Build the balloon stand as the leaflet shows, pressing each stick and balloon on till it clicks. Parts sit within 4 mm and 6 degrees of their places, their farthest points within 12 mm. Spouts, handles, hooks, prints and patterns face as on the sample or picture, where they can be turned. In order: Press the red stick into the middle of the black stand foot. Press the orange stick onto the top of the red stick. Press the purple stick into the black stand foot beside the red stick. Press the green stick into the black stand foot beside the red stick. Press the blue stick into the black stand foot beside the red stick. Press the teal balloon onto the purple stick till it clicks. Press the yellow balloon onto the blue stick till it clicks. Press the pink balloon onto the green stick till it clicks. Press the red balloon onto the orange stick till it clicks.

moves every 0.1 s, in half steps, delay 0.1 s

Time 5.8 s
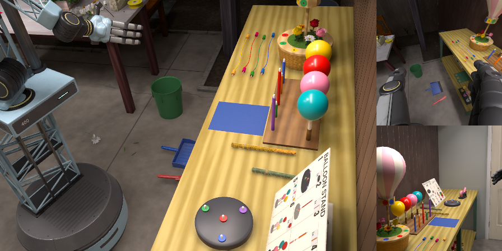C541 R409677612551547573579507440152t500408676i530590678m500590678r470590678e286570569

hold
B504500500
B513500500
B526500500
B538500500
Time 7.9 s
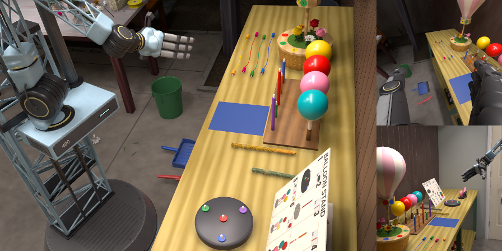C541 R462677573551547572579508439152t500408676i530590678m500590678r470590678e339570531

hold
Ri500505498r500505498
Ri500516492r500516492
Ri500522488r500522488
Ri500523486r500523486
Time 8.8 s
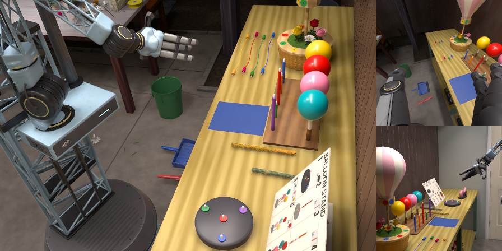C541 R462677574551547572579507439152t500407676i530619661m500590678r470619661e339570531

R503500501t500501500m500499500
R517498501497506502500t500505500i500501499m500495500r500501499
R540496504494512506500t500508500m500492500
R563494509489520509500t500510500m500490500
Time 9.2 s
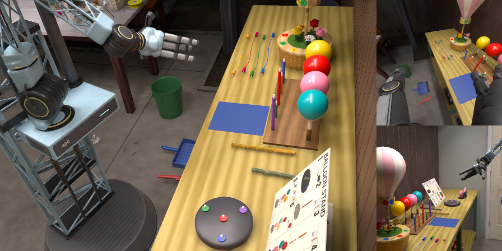C541 R463677574552548571578507438152t500409676i530624657m500588678r470624657e339570531

R583496511486526511500t500511499m500490499
R593496514486530511500t500509499m500490499
R594500516485534509500t500507500m500490500
R590506518486536508500t500506500m500490500
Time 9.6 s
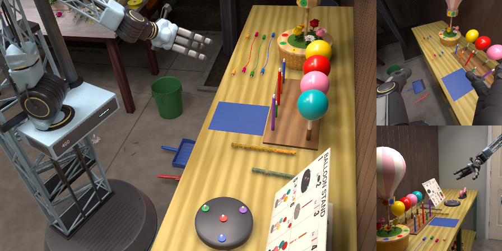C541 R480676575558557557566507425129t500422676i530625657m500575678r470625657e345569531

R586510518489536504500t500506500m500489500
R569510514491530501500t500507500m500489500
R547508509495522499500t500508500m500489500
R535506507496516498500t500508500m500489500
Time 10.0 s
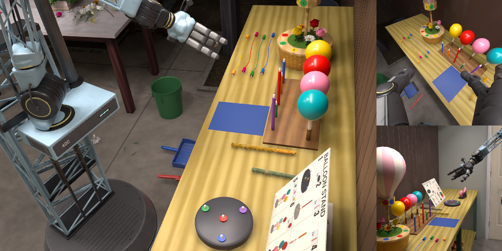C541 R498679578567565537547503412110t500429676i530625657m500562678r470625657e357570532

R534506505496514498500t500509500m500488500
R537510508496514498500t500509500m500488500
R551514511495522496500t500509499m500488500e551510518
R572526515495530491500t500509500m500489500e576518529
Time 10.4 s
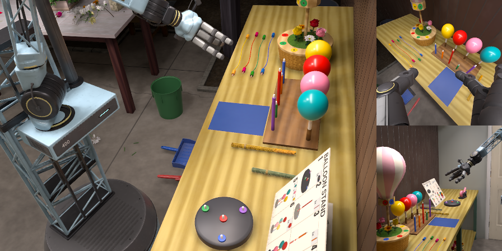C541 R505681580571564528537500407087t500438676i530625657m500548678r470625657e364571532

R592536522495536487500t500509500m500495500
R602544525495538484500t500509500m500495500
R594546521498536480500t500510500
R586548516500532477500t500511500
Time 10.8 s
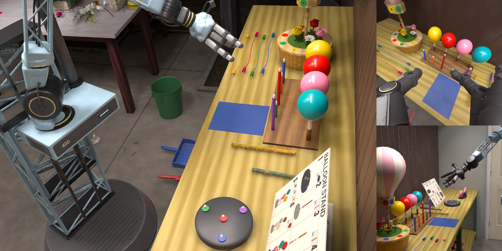C541 R523688583580560508514495401068t500448676i530625657m500539678r470625657e383577539

R584554512501528474500t500511500
R581560510502528473500t500504499i500498501m500491498r500498501
R573560505501526471500t500501500i500501500m500499500r500501500
R566562500503522470500t500502500e599578548
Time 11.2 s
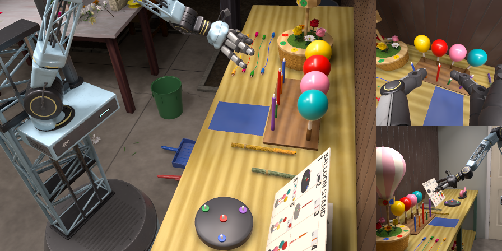C541 R541699585588546490492495400053t500458676i530624657m500535678r470624657e407589546

R552556497503518475500t500504500m500504501
R537542496503514482500
R519522496502508487500t500502500
hold
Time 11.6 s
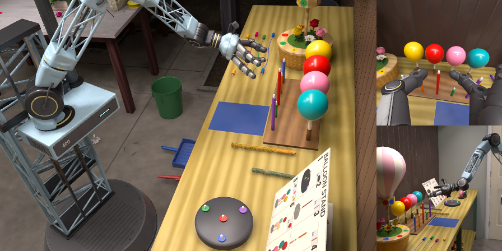C541 R552710585592532478477499403051t500461676i530625656m500536678r470625656e424603555

hold
R500498500
R502500499
R508504498500500504500
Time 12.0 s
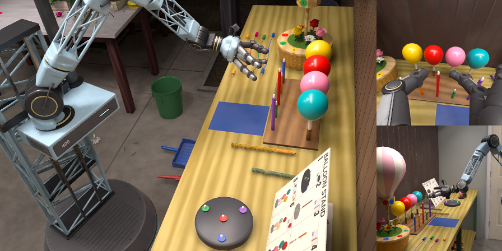C541 R553711585593529477476500403051t500461676i530625656m500536678r470625656e425604555

R519506496502500511500
R527512495505500520500
R533516492508500528500
R533518492507500531500
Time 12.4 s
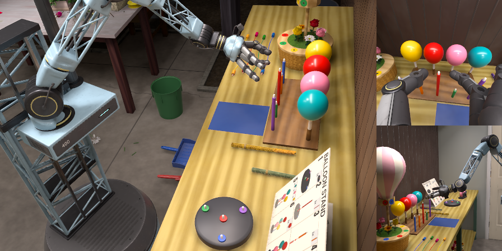C541 R558714584589539478476500403051t500461676i530625656m500536678r470625656e427605553

R529520494507500531500
R524522497507500526500
R519520496505498520500
R510516497503498512500
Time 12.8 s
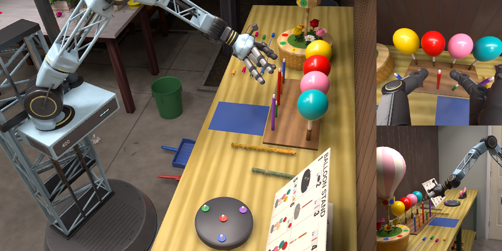C541 R563718583581555479475499403051t500461676i530625656m500536678r470625656e429607551

R503506498503500505500
hold
R500498500500500500500
hold
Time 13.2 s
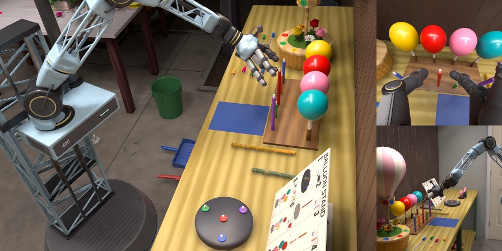C541 R564720583577560481476500403051t500461676i530625656m500536678r470625656e430608550

hold
R502510496t500504500m500496500
R509526495t500505500m500495500
R515544493t500505500m500495500
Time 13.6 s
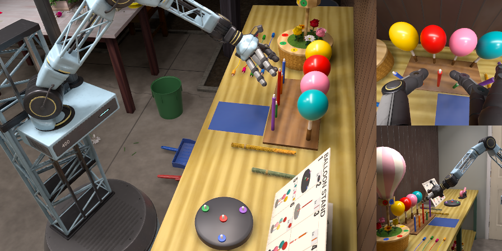C541 R564721583577560481476500403050t500462676i530625656m500535678r470625656e431608550

R516552492t500505500m500495500
R515546493t500505500m500495500
R513536495t500505500m500495500
R508522498t500505500m500495500
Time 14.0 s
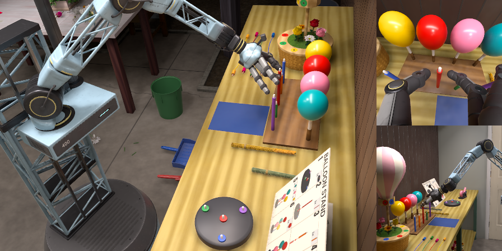C541 R568731581577560480476499403038t500468676i530625656m500529678r470625656e436614551

Rt500505500m500495500
R499502498t500505500m500495500
Rt500505500m500495500
Rt500505500m500495500
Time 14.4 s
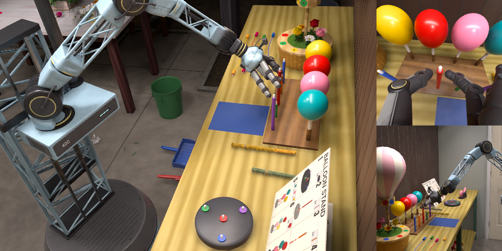C541 R569733581577560481476500403026t500473676i530625656m500523678r470625656e438616551

Rt500505500m500495500
Rt500505500m500495500
Rt500505500m500495500
Rt500505500m500495500
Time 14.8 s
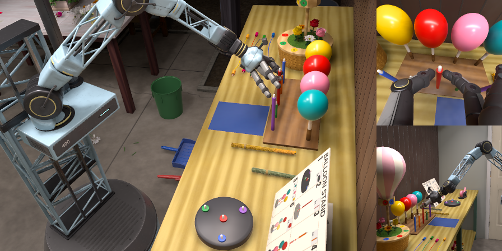C541 R569734581577560481476500403015t500479676i530625656m500517678r470625656e438616551

Rt500502500m500498500
Rt500510495i500496504m500483492r500496504
Rt500521490i500493506m500467482r500493506
Rt500528485i500493506m500458473r500493506
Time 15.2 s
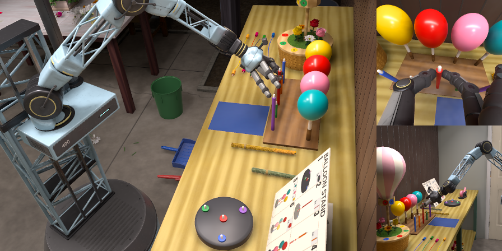C541 R569734581577560481476500403008t500482675i530624658m500514678r470624658e438616551

R500498500i500492506m500459475r500492506
Ri500492506r500492506
Ri500492506r500492506
Ri500492505r500492505
